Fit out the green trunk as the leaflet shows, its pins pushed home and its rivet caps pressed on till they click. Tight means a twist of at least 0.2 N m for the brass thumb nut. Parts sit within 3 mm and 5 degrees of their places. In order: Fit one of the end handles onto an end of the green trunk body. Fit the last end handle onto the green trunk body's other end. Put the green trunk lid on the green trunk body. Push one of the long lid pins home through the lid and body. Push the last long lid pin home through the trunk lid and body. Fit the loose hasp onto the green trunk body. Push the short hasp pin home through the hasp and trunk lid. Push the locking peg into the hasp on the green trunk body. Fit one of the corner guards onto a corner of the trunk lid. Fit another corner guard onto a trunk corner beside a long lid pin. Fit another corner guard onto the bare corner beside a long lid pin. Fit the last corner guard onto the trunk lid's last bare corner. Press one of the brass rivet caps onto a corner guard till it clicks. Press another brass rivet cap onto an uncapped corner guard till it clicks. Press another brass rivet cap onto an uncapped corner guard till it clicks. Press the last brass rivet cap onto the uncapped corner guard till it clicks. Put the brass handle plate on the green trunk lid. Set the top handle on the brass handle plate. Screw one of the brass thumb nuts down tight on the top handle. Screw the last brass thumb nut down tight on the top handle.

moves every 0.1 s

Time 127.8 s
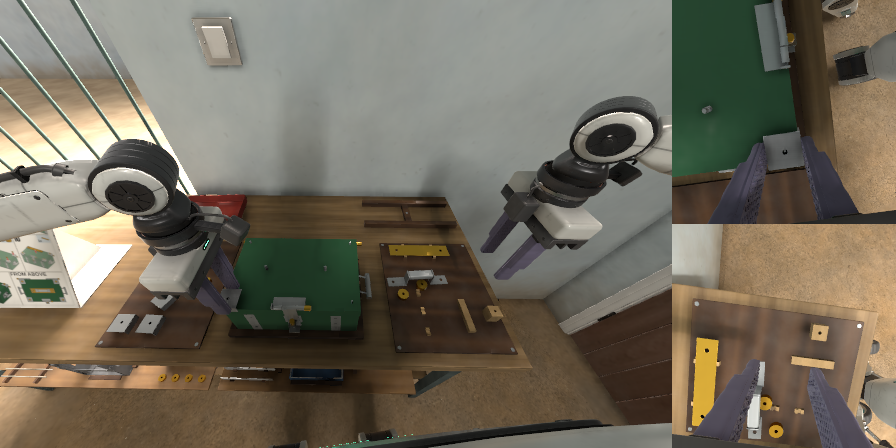C545 R579598316500600500497500400051e631529262 L449603301500600500498500400038e380540271 E494546

L500505500
L500503500
hold
hold
L500500500500501500515
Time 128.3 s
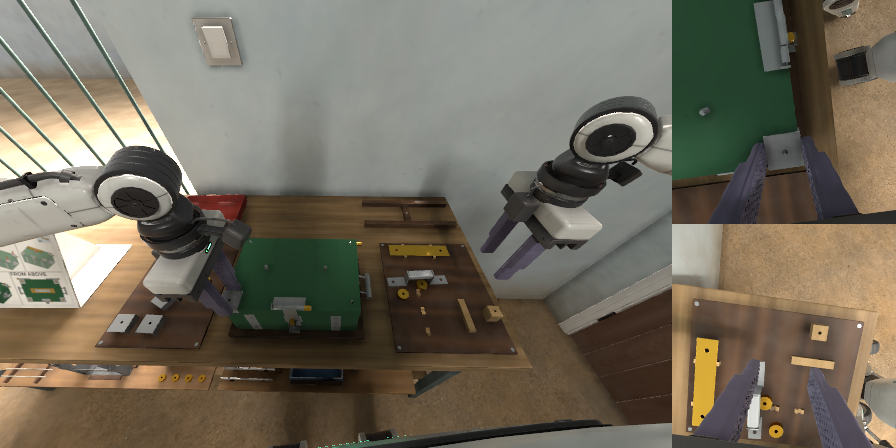C545 R579598316500600500497500400051e631529262 L449605301500600500498500400038e380541271 E494546

hold
hold
hold
hold
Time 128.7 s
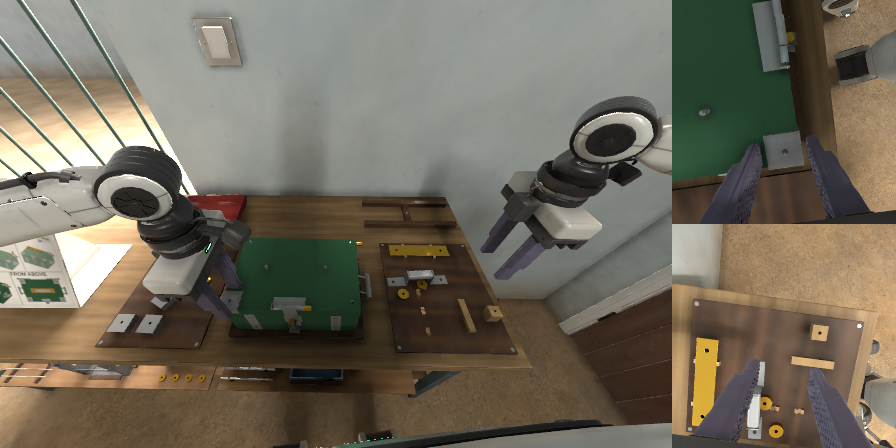C545 R579598316500600500497500400051e631529262 L449605301500600500497500400053e380541271 E494546

hold
L499496500
L497488500
L487486500
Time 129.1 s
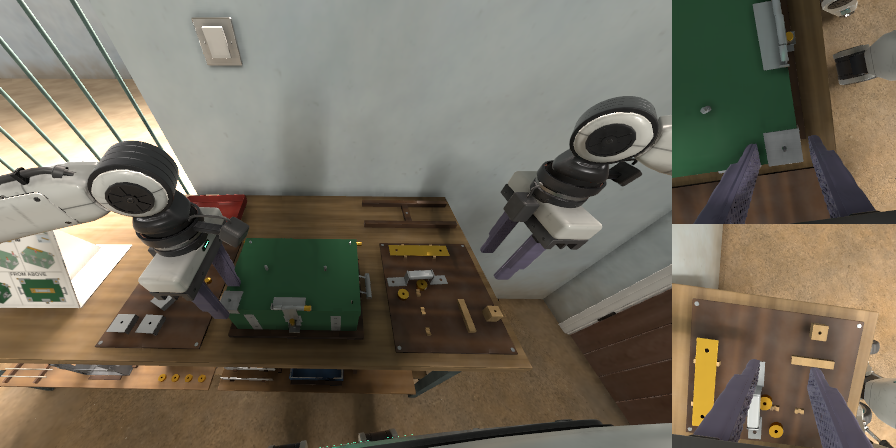C545 R579598316500600500497500400051e631529262 L449602301500600500497500400053e380540270 E494546

L472493499
L456502499
L445509499
L439513499
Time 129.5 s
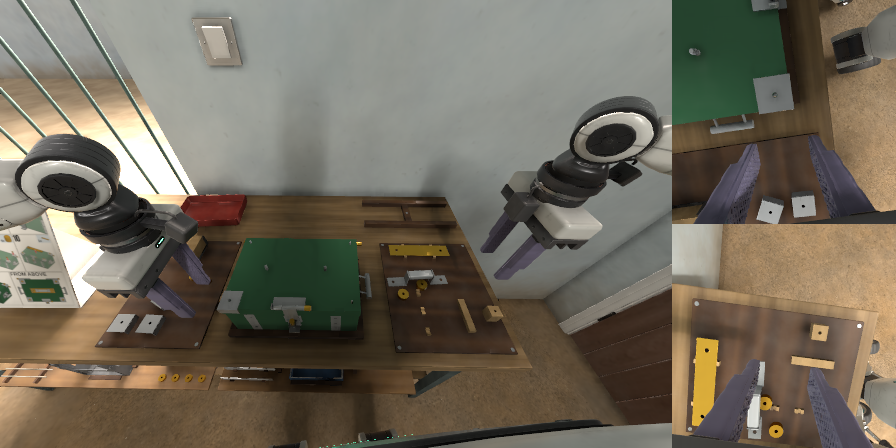C545 R579598316500600500497500400051e631529262 L431602300500600500497500400053e371541256 E494546

L438516498
L438518498
L438520499
L440521499
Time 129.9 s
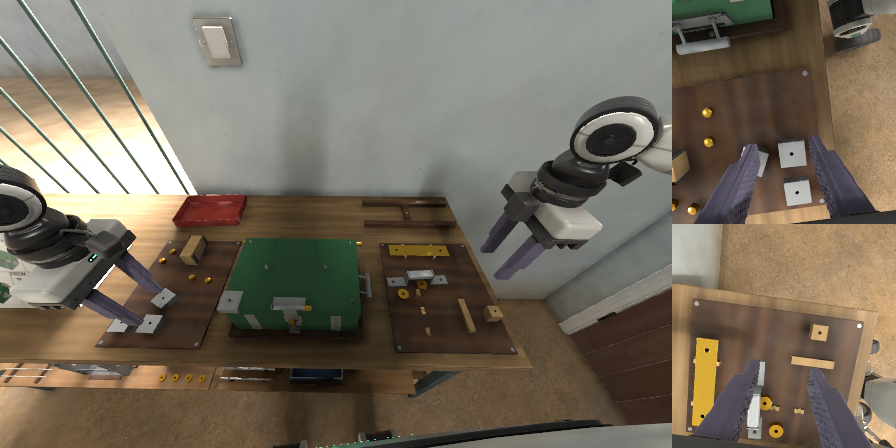C545 R579598316500600500497500400051e631529262 L404610300500600500497500400053e364542236 E494546

L444522499
L454521499
L468519499
L483513500
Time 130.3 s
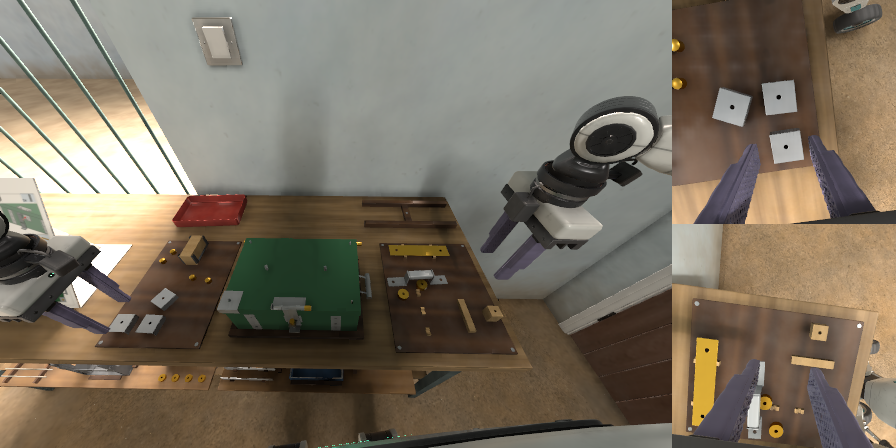C545 R579598316500600500497500400051e631529262 L384619299500600500497500400053e363542228 E494546

L493506500
hold
hold
hold
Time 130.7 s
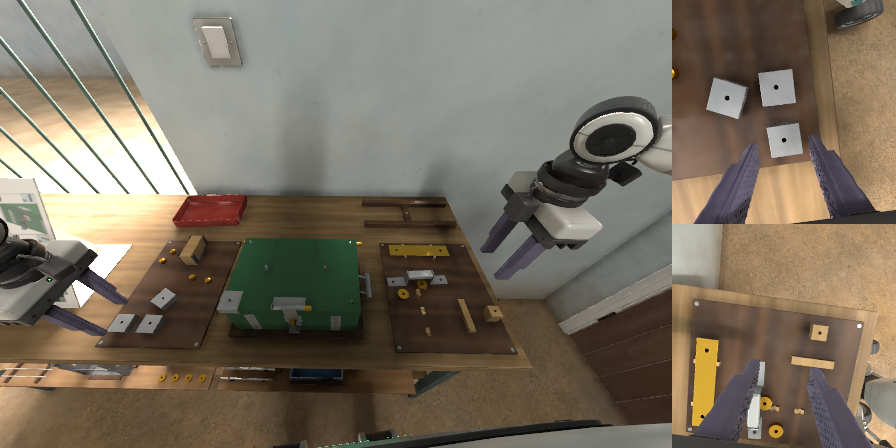C545 R579598316500600500497500400051e631529262 L382621299500600500497500400053e363542227 E494546

L501507500500499500500
L502514499
L501517499
L500515500500500500460
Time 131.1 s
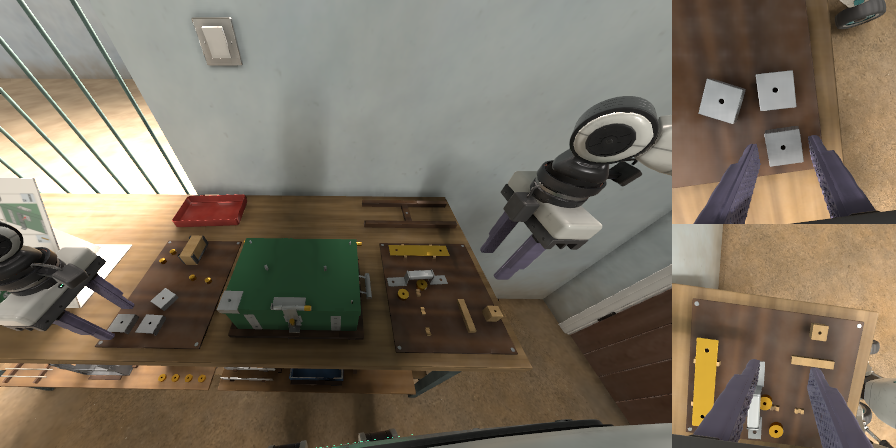C545 R579598316500600500497500400051e631529262 L383626299500600500498500400053e363543228 E494546

L500510500500500500460
L500503500500500500460
L500500500500500500460
L500500500500500500490
L500500500500500500490
L501498500500500500490
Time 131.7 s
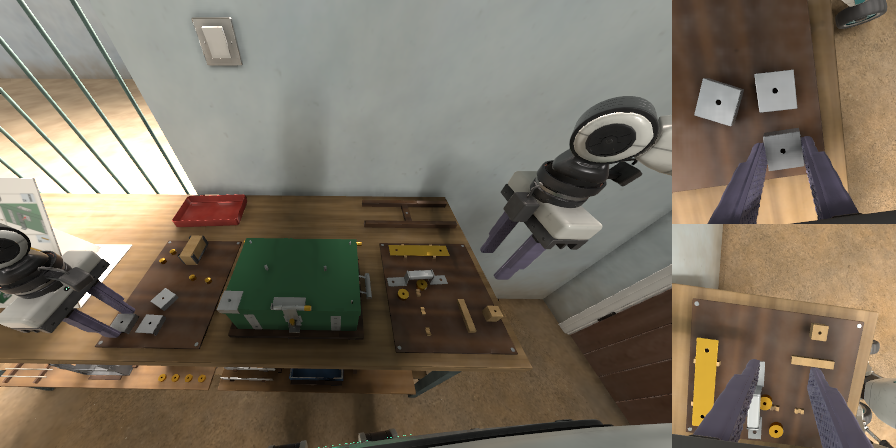C545 R579598316500600500497500400051e631529262 L382628299500600500498500400038e363544229 E494546

L501488500500498500500
L503476502500495500500
L513464507500490500500e500493507
L525457514500484500500e501493517
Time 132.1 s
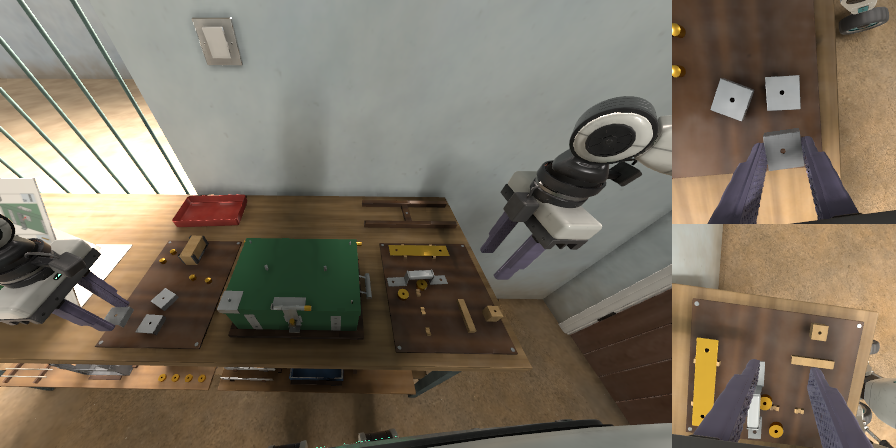C545 R579598316500600500497500400051e631529262 L385619300500600500506500400038e363542229 E494546

L536459521500476500500e504495530
L545465525499469500500e508496542
L550472528499463500500
L551478529500458499500
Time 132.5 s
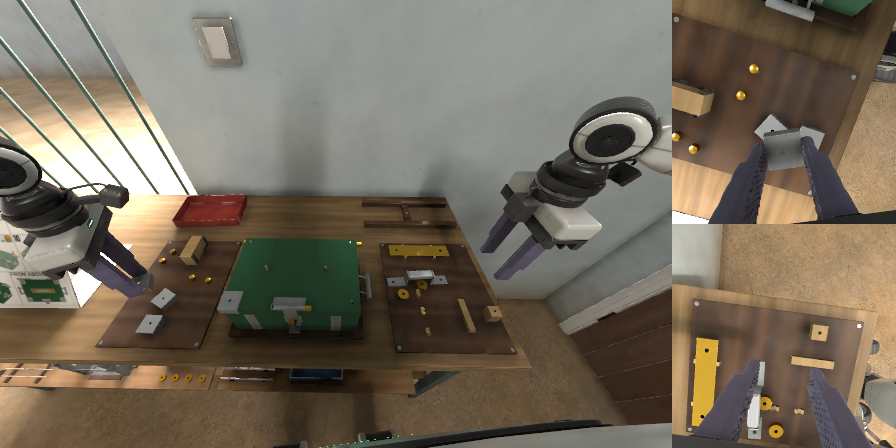C545 R579598316500600500497500400051e631529262 L403603311499600500549500413038e366540246 E494546

L552482529500455499500
L553485530500455500500
L555490531500458500500e532494549
L556494532501463500500e535492545
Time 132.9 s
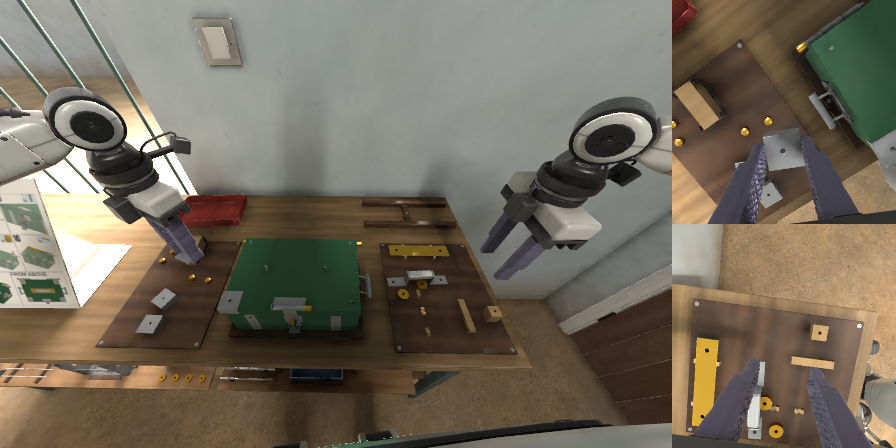C545 R579598316500600500497500400051e631529262 L427596324500600499592500461038e378538268 E494546

L554499530501470500500
L549503527501478499500
L536509520501485499500
L521513512501491499500
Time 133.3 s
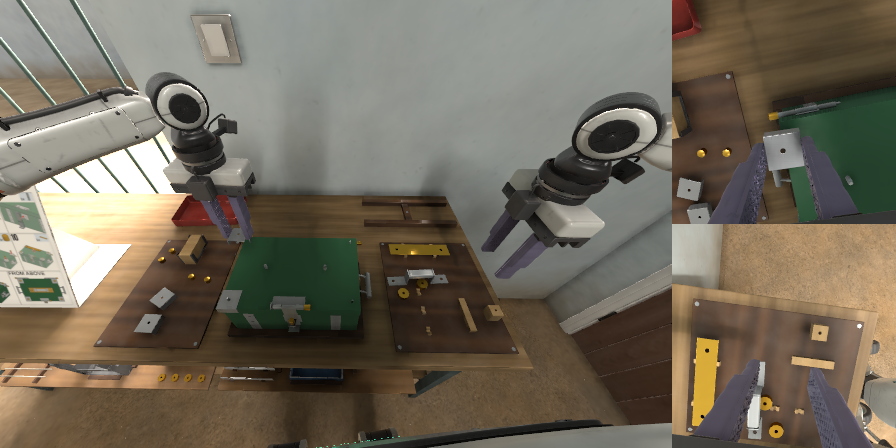C546 R579597316500600500497500400051e631529262 L447596335500600499600500495038e394536283 E494546

L509510506
L502504502501499500500
hold
hold
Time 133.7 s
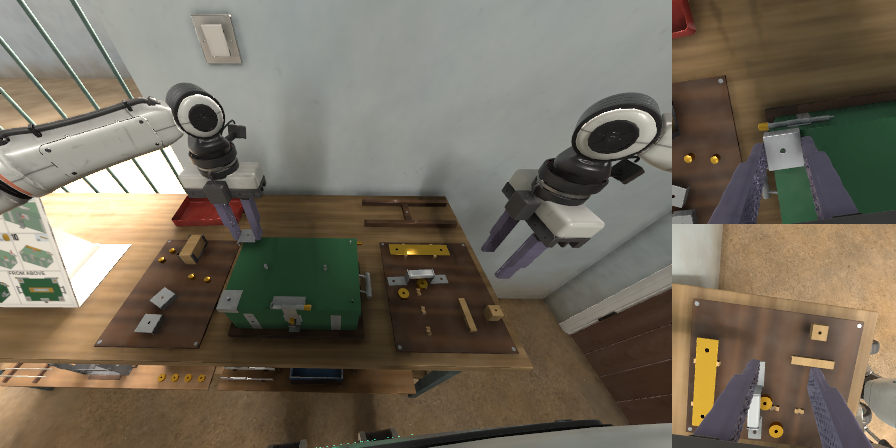C545 R579597316500600500497500400051e631529262 L450599336500600500600500499038e396538285 E494546

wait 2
L500501500
L499503500499500499500
L499505500
L500505499499501500500
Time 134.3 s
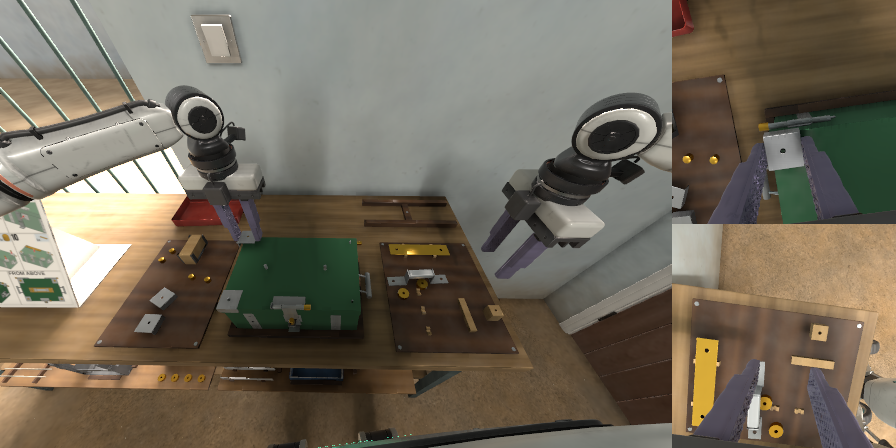C545 R579597316500600500497500400051e631529262 L449600336501600499600499499038e395539285 E494546

L500505499
L501505499
L501505499
L500506500
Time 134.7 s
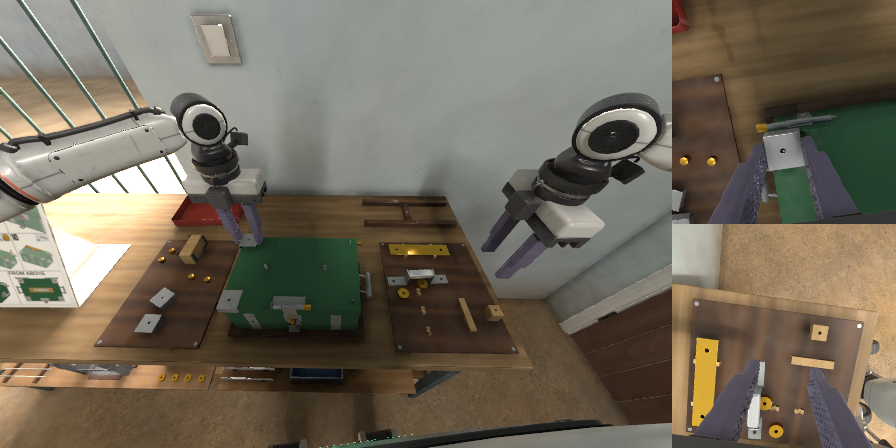C545 R579597316500600500497500400051e631529262 L450603336500600499600500498038e396540285 E494546

L500505500
hold
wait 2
L500500500500500500515
hold
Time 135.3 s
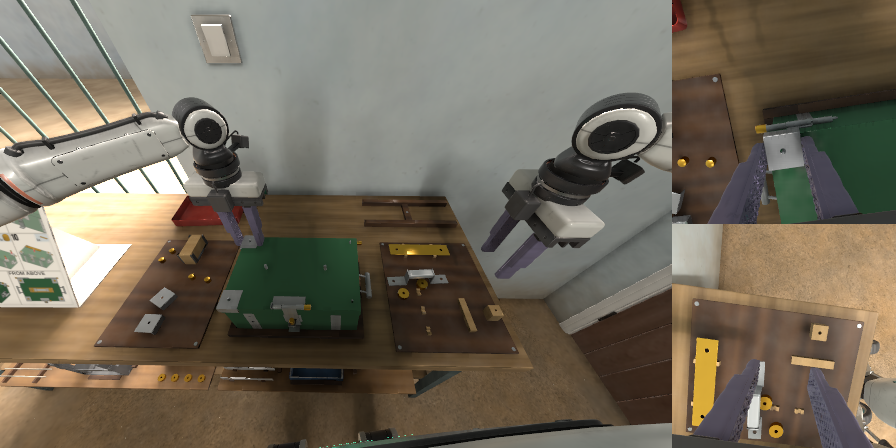C545 R579597316500600500497500400051e631529262 L450604336500600499600500498038e395540285 E494546

hold
hold
L500498500
L499490499
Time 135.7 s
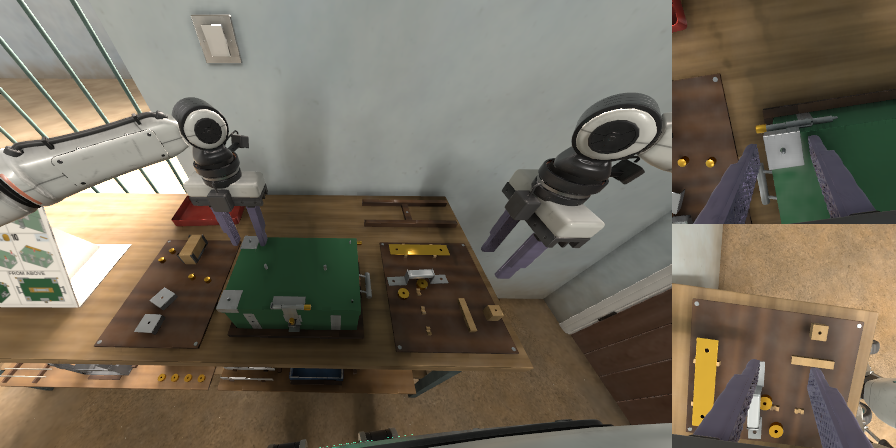C545 R579597316500600500497500400051e631529262 L450604336500600499600500498053e395540285 E494546

L496482497
L485483490
L473490481
L461501472
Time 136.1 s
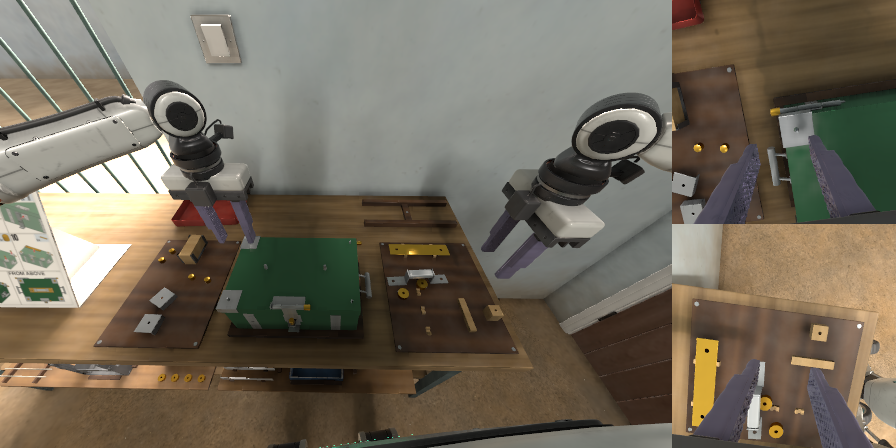C545 R579597316500600500497500400051e631529262 L443597331500600499600500498053e389538280 E494546

L454510466500501500500
L451516464e461504453
L451519465499502500500
L451522465499502500500
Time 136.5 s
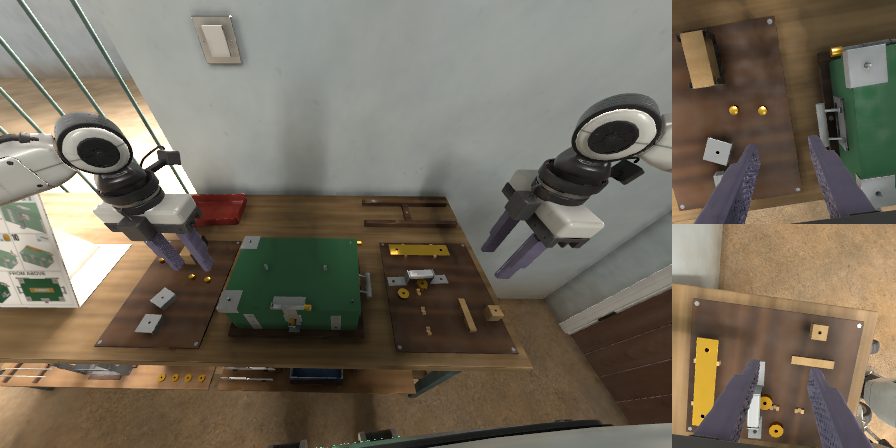C545 R579597316500600500497500400051e631529262 L423604317500600500600500496053e373540260 E494546

L452525465
L455526467
L460526470500501500500
L471523479
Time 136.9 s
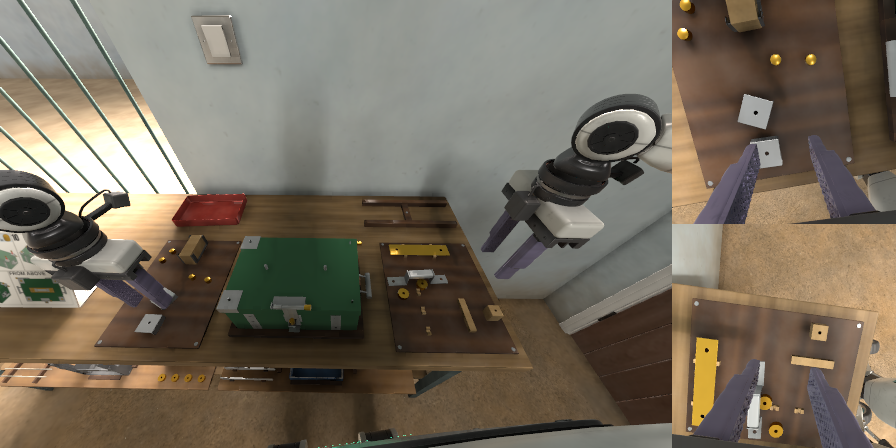C545 R579597316500600500497500400051e631529262 L403615302501600500600499494053e364543238 E494546

L482519487
L491511494
hold
hold
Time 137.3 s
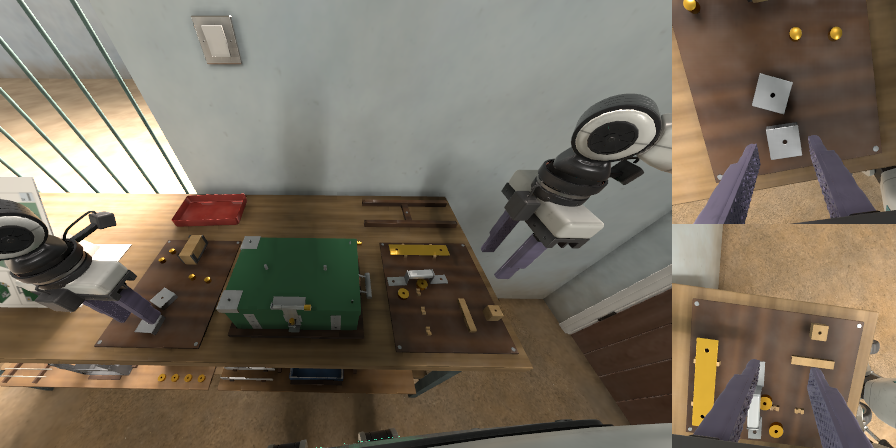C545 R579597316500600500497500400051e631529262 L398620299501600500600499494053e363543233 E494546

hold
hold
L501507500500499501500
L501515499
L500518499
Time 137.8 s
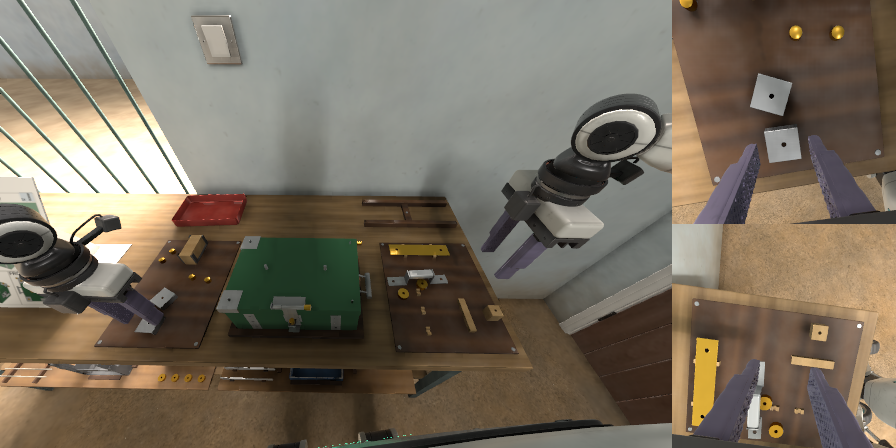C545 R579597316500600500497500400051e631529262 L398623299500600500600500495053e363544233 E494546

L499516499500500500460
L500510500500500500460
L500503500501500500460
L500500500501500500460
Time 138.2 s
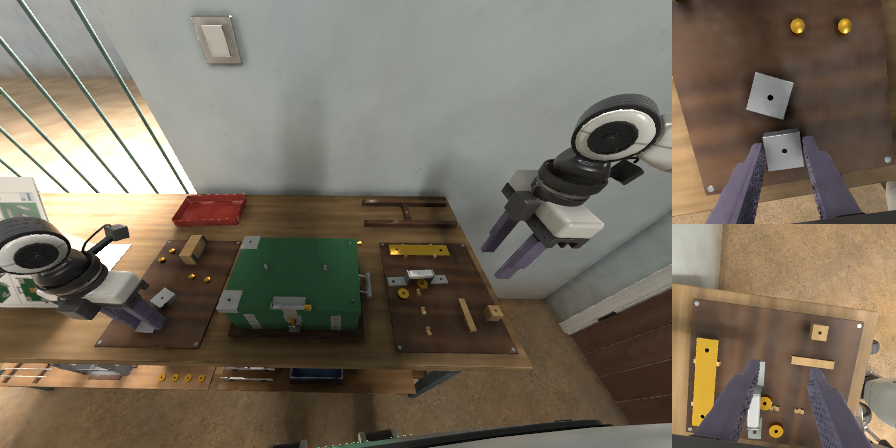C545 R579597316500600500497500400051e631529262 L398628298500600500600500495038e363545234 E494546

L500499500500500500490
L500499500500500500490
L500498500500500500490
L500489500
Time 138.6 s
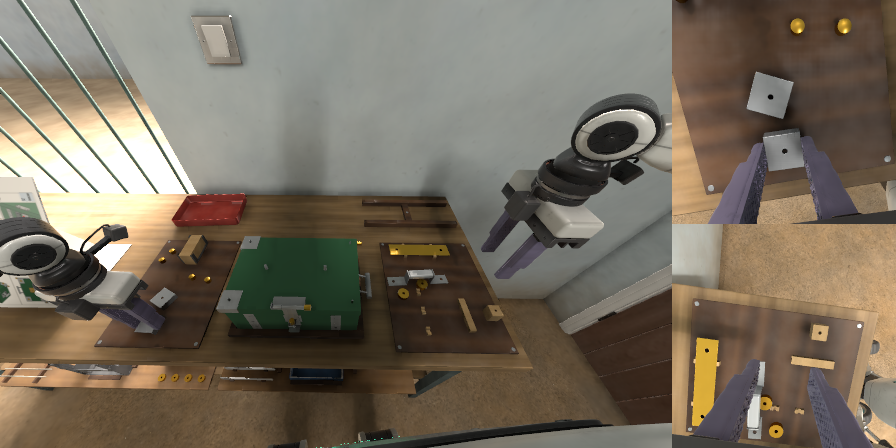C545 R579597316500600500497500400051e631529262 L398627298500600500600500495037e363544233 E494546

L503476501
L513463505
L524456508
L536457512e506492531
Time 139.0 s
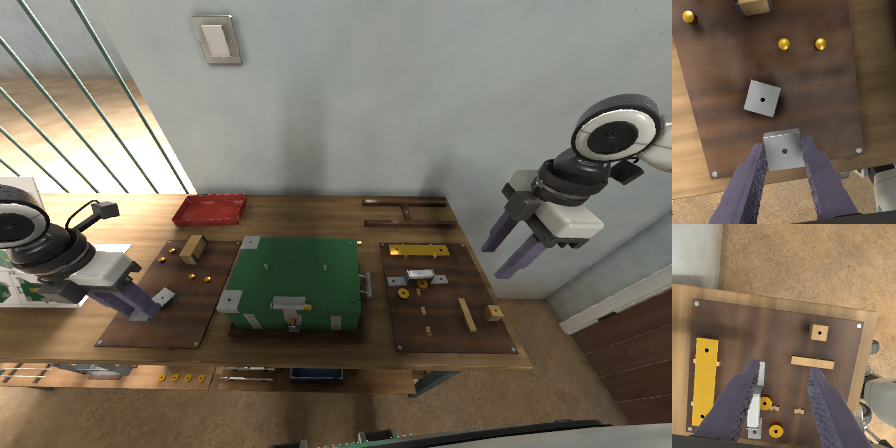C545 R579597316500600500497500400051e631529262 L404613300500600501600500495037e364543236 E494546

L546462516e511490543
L553469518499499500500
L556475518
L557479519
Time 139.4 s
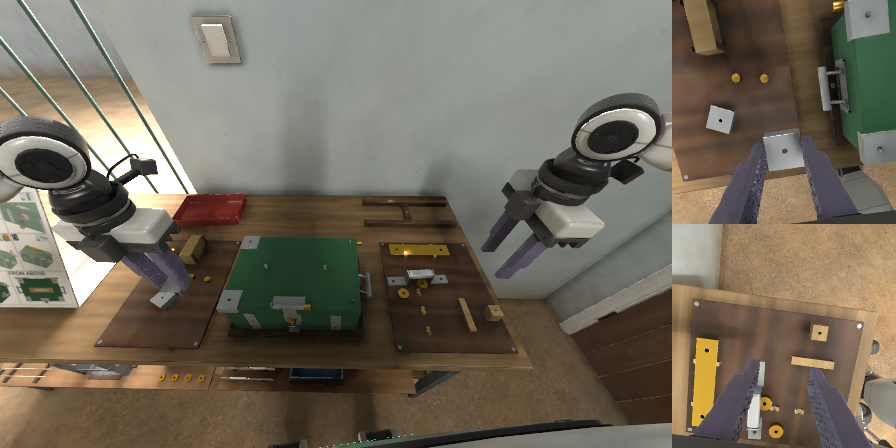C545 R579597316500600500497500400051e631529262 L426598307499600499600501496037e371539257 E494546

L559482520
L560486520e537490547
L560489521501499500500e542490544
L560492521e546492540
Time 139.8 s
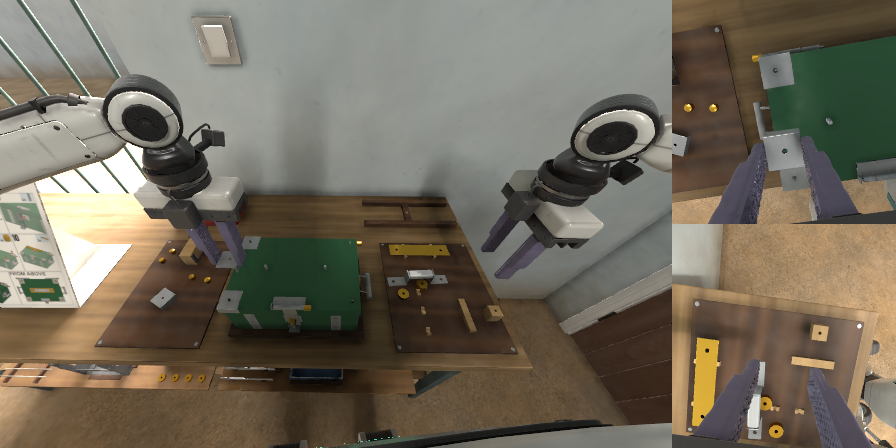C545 R579597316500600500497500400051e631529262 L452592316499600499600501497037e388535279 E494546

L561494521e548495535
L561496521501499499500e552495531
L561499521e554497526
L561503521e557497521
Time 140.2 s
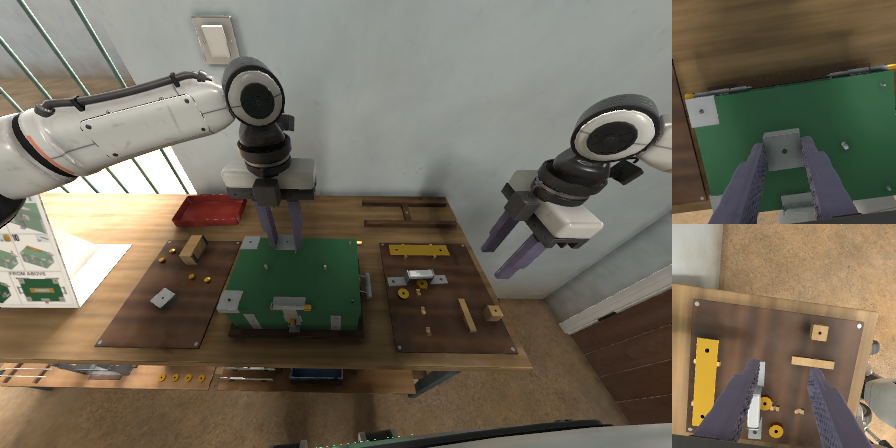C545 R579597316500600500497500400051e631529262 L478590325499600499600501498037e412533293 E494546

L560506521501500499500
L557510520
L551516518
L535519513
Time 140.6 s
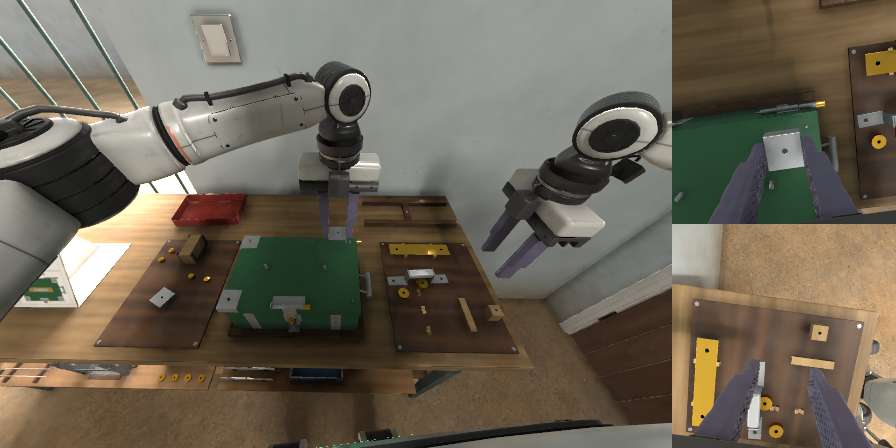C545 R579597316500600500497500400051e631529262 L503594333499600499600501498037e438533298 E494546

L519519509
L507513505
hold
hold
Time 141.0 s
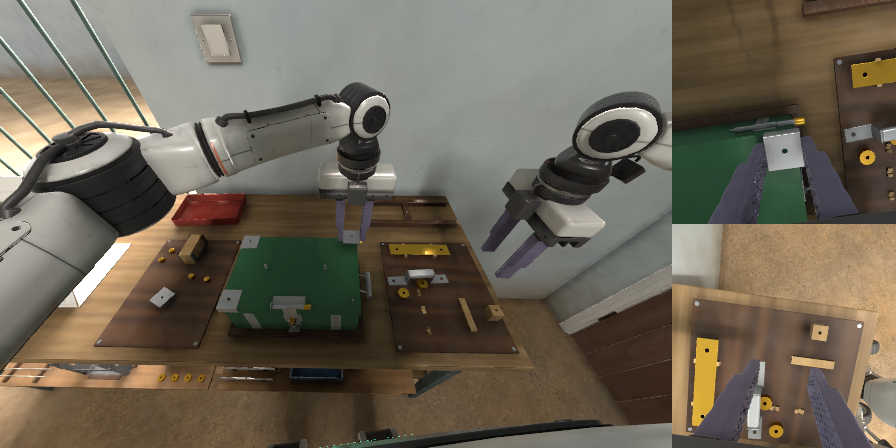C545 R579597316500600500497500400051e631529262 L508599335500600500600500498037e443536298 E494546

hold
hold
L500502500499500500500
L499504500
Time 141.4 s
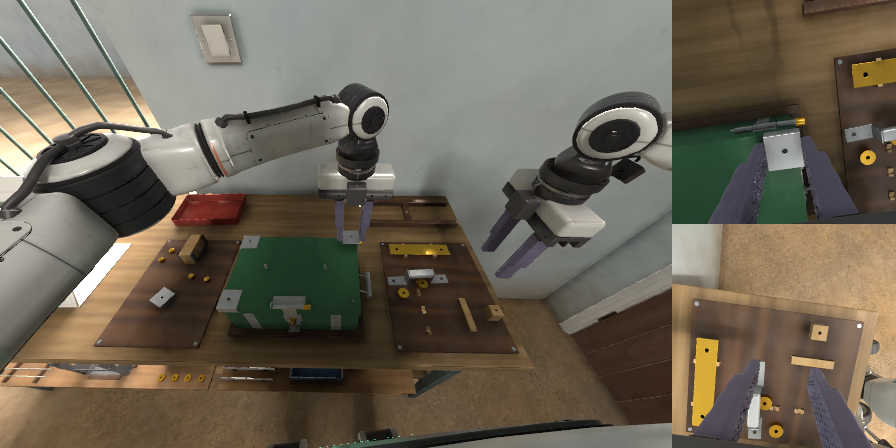C545 R579597316500600500497500400051e631529262 L508600335500600499600500498037e443536298 E494546

L499506500499500500500
L499506500499500500500
L499505499
L499505499
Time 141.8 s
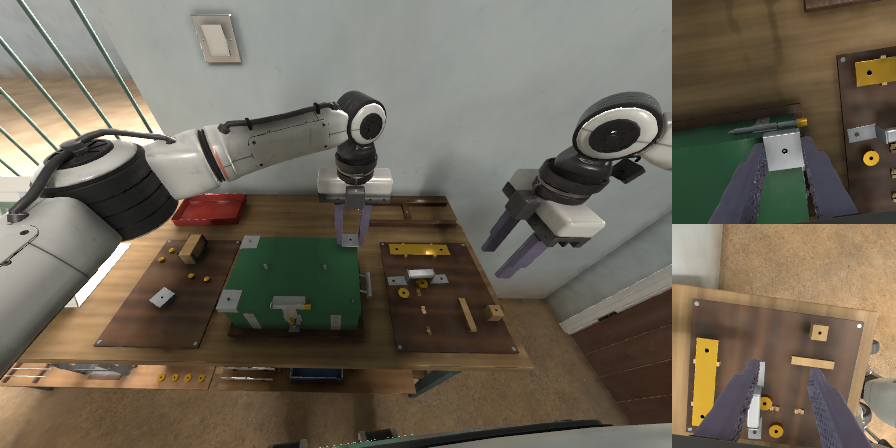C545 R579597316500600500497500400051e631529262 L508602335500600498600500498037e443538298 E494546

L499505499
L500505500
L500503500
hold
hold
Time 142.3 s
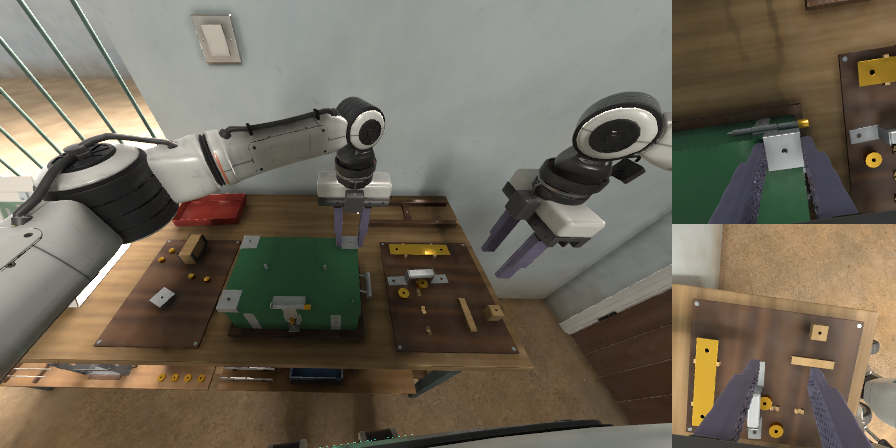C545 R579597316500600500497500400051e631529262 L507604335500600498600500498037e443539299 E494546

L500500500500500500515
hold
hold
hold
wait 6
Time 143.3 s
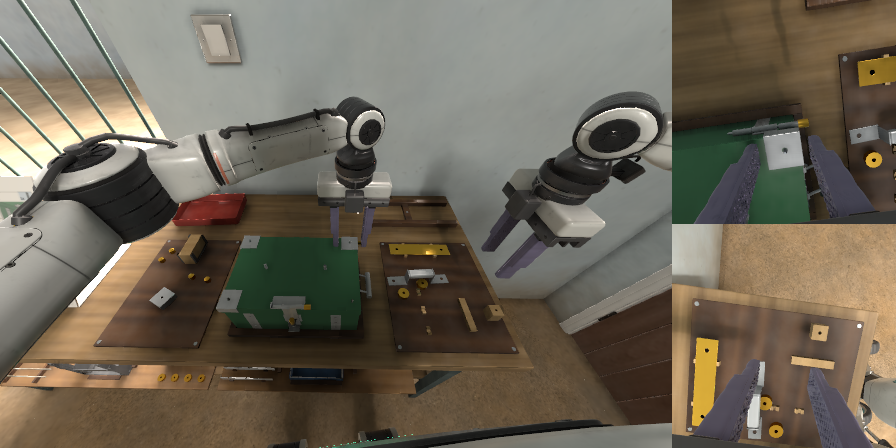C545 R579597316500600500497500400051e631529262 L507604335500600498600500498052e443539299 E494546

L498495500
L495487499
L483482497500501500503e480488499
L465484493500502500500e462490498
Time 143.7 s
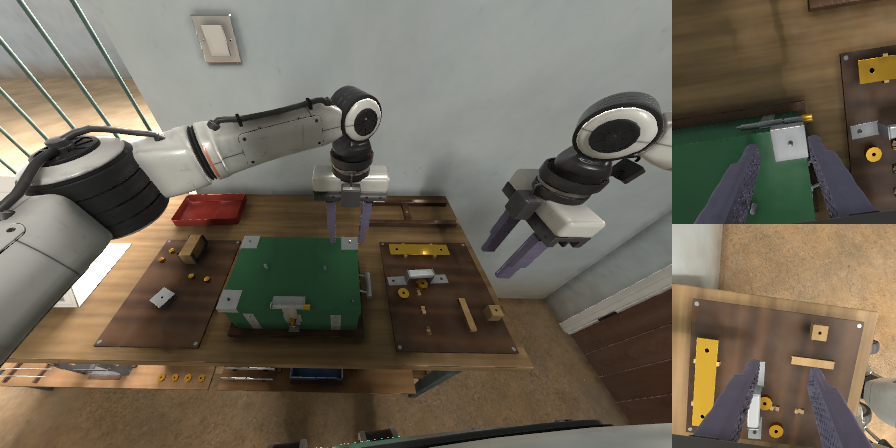C545 R579597316500600500497500400051e631529262 L504599334500600499600500497052e439536298 E494546

L448488491500504500500e447493494
L439491488499505500500
L434493487499506500503
L433495486499507500503
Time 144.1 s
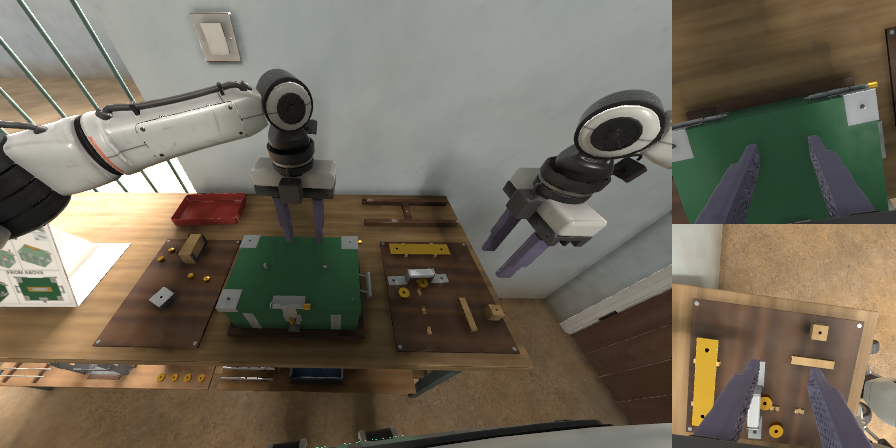C546 R579596316500600500497500400051e631529262 L479594330500600499600500490055e414534294 E494546

L432499486499509500500
L432501487499510500500e445501467
L433502487500510501500e449500463
L433504486500511501500e455504461
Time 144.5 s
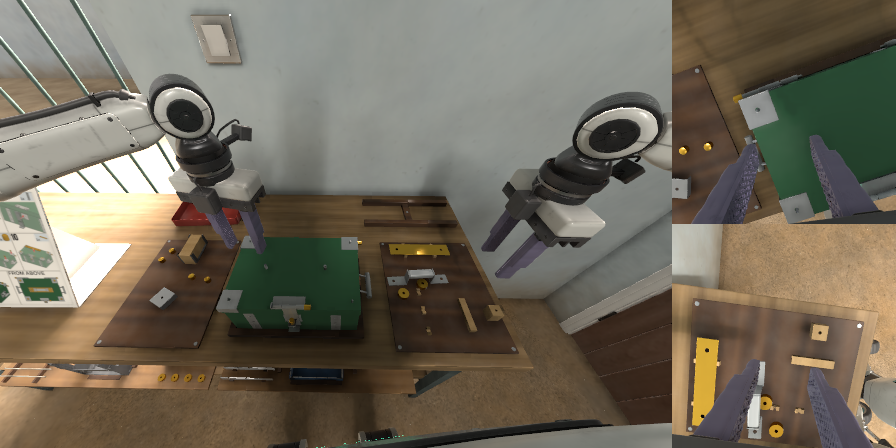C545 R579597316500600500497500400051e631529262 L450595324501600500597499477055e389536280 E494546

L433508486499511501500e460507459
L433511487499510501500e464507456
L435516487500508500500e469506456
L437521487500507500500e475506457
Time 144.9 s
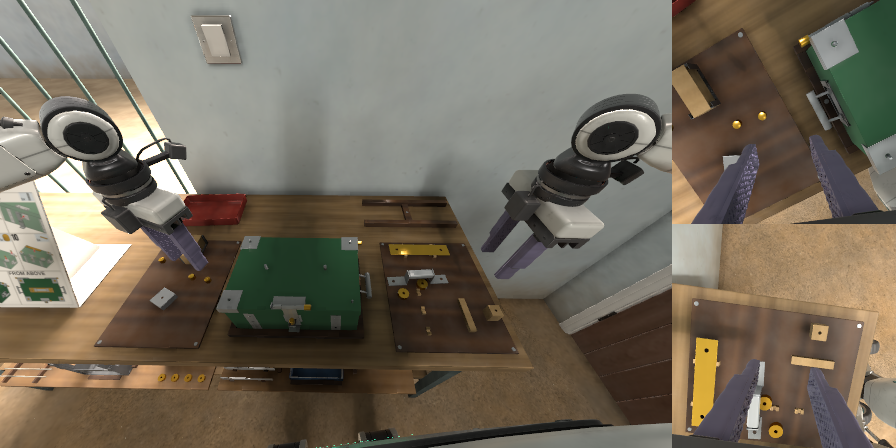C545 R579597316500600500497500400051e631529262 L421599318501600500593499462055e373539260 E494546

L442528489500507501500
L450537491500505501500
L464538493500503501500
L481533496500502501500
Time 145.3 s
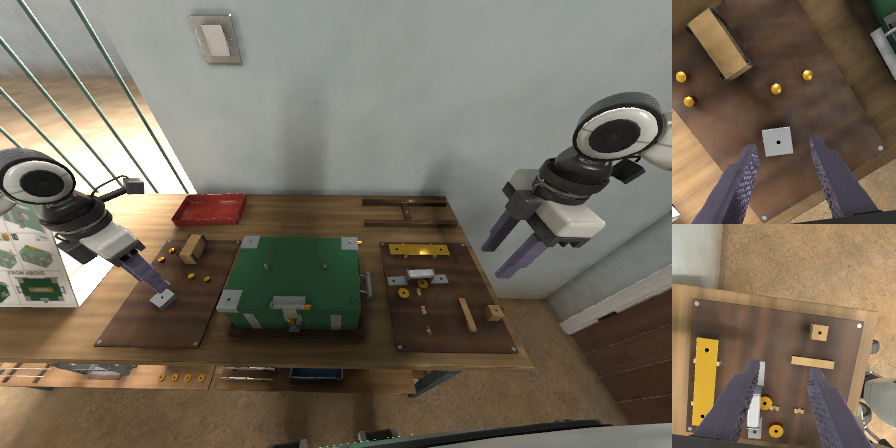C545 R579597316500600500497500400051e631529262 L400614314501600500589499455055e367543247 E494546

L493522499
L499510500500501500500
hold
hold
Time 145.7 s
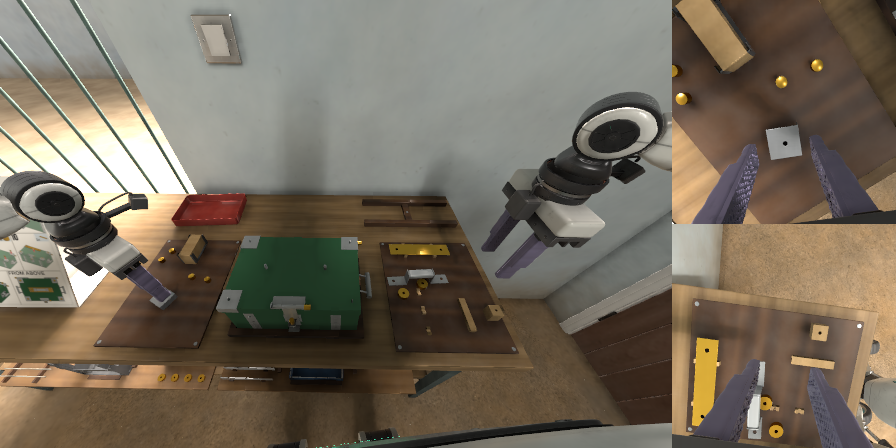C545 R579597316500600500497500400051e631529262 L398620313500600499589499454055e366544246 E494546

hold
hold
L500507500
L500514500501499500500
L500517499
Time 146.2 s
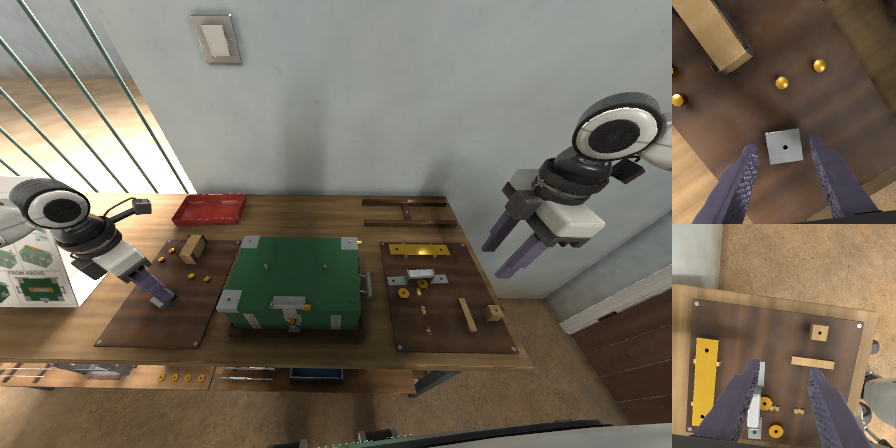C545 R579597316500600500497500400051e631529262 L398623313500600500589500454055e367545246 E494546

L500516499501500501460
L499510500500500501460
L500503500500500500460
L500500500500500500460
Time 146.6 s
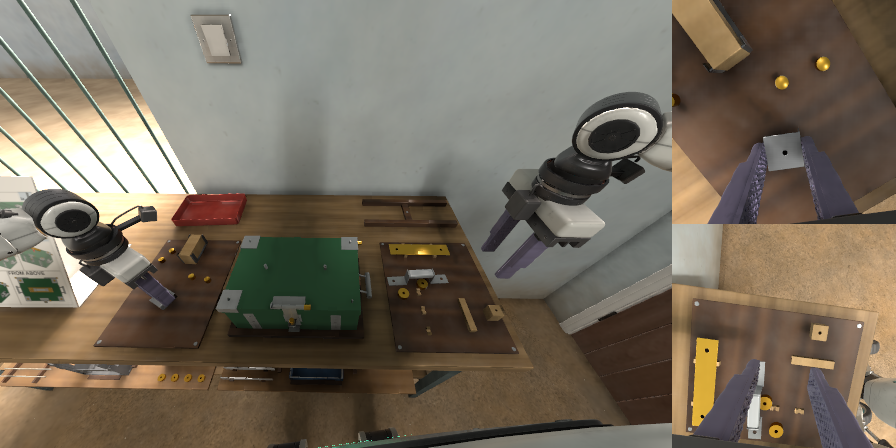C545 R579597316500600500497500400051e631529262 L398627313500600500589501454038e367546246 E494546

L500500500500500500490
L500500500500500500490
L500497500500500500490
L501487500500499500500
L504474500
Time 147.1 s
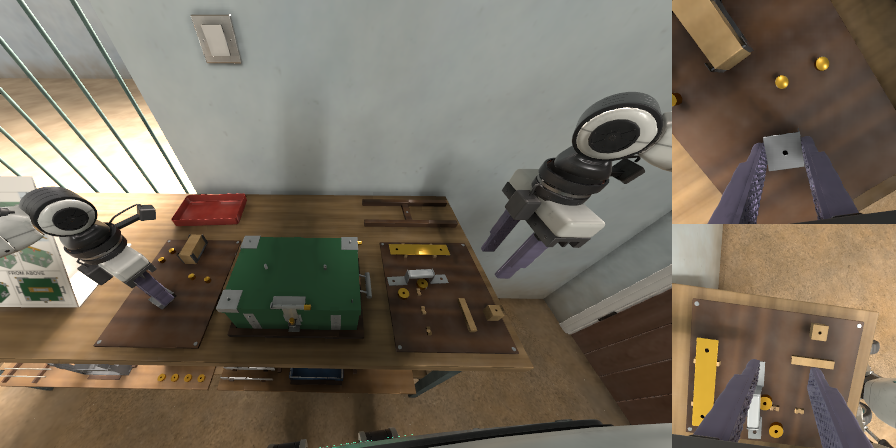C545 R579597316500600500497500400051e631529262 L398625313499600500589501455038e367546246 E494546

L516460498500498500500e500487503
L529452496500496500500
L543454494499495500500
L553461493499495500500
